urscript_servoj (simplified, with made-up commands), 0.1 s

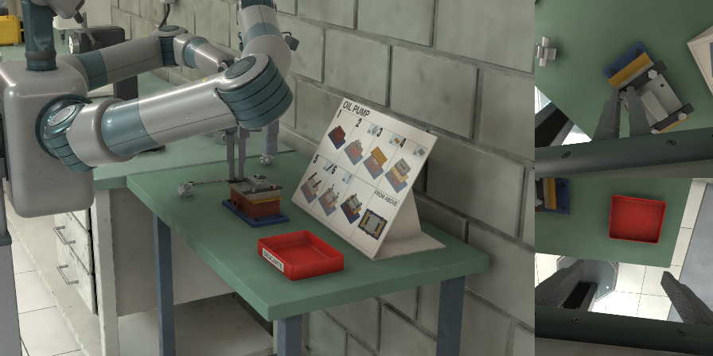R joints 122 57 -90 124 -60 102 -109, 428 -282 280, 0 0 -100, 0 -100 0, 128. L joints 98 25 -95 112 97 -86 149, 522 58 93, 0 0 -100, 89 -46 0, 12. Torso joints 650. Camera -258 -1834 756, 40 86 -31, 91 -42 0
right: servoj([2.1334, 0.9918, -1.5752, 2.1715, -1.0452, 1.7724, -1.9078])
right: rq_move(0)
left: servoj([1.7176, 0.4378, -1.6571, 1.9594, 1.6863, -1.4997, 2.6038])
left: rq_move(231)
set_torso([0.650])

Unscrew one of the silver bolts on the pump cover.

left: servoj([1.7170, 0.4372, -1.6576, 1.9582, 1.6866, -1.4999, 2.6032])
left: rq_move(201)
